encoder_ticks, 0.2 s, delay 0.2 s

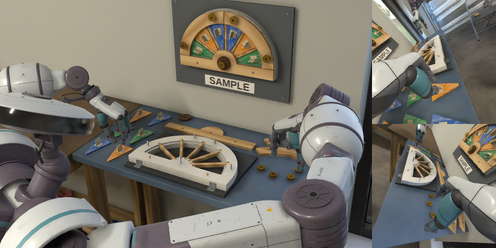R joints 137 36 -95 77 126 -68 -51, 846 -89 950, 0 1 -100, 5 100 1, 60, tips 21 3 154, 21 113 155, 9 54 93. L joints 97 99 -59 119 122 -54 -43, 561 432 897, 7 -8 -99, -56 82 -11, 5, tips 21 -40 153, 24 -76 155, 8 -54 93. Torso joints 267. Camera -110 -924 1755, 51 72 -48, 80 -60 -5
3604,2462,972,2925,3479,1275,1465,60,21,3,154,21,113,155,9,54,93,3147,3169,1378,3406,3433,1432,1559,5,21,-40,153,24,-76,155,8,-54,93,267

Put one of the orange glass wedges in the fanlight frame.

3604,2462,973,2925,3479,1275,1465,60,21,3,154,21,113,155,9,55,93,3135,3168,1364,3403,3431,1451,1542,5,21,-40,153,23,-76,155,8,-55,93,267
